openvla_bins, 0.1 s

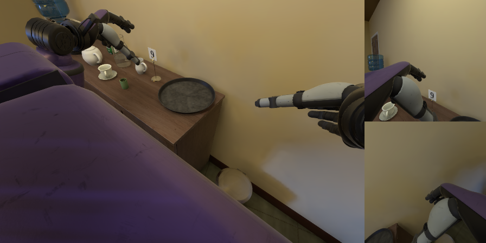R 332 -62 470, -27 -13 95, 96 -9 26, 168, tips 26 -18 216, 37 182 218, 7 183 219, -22 184 213, -49 181 180. L -239 -371 727, 55 9 83, 26 93 -27, 168, tips 26 19 216, 41 -182 219, 11 -183 219, -17 -69 121, -37 -67 107. Camera 1440, -1 -68 -73

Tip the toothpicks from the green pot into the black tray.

128 128 128 128 128 128 255 128 128 128 128 128 128 128 128 128 128 128 128 128 128 128 121 132 134 124 126 123 229 128 124 128 128 130 128 128 131 128 128 128 128 128 128 128
